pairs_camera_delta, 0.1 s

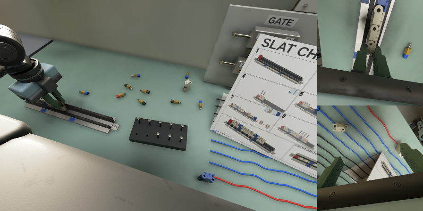R 613 191 206, -1 57 82, -74 55 -39, 110. L -344 -11 472, 0 59 81, 31 -77 56, 13. Base. Head 17 54. Camera 435, 0 -58 -81

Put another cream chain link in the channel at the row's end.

R: position x=+0 y=+0 z=+0 | L: position x=-5 y=-2 z=+3 rotation rx=+0.4 ry=-0.2 rz=+0.0 grip=-13 | head pan=+0.0 tilt=-0.1
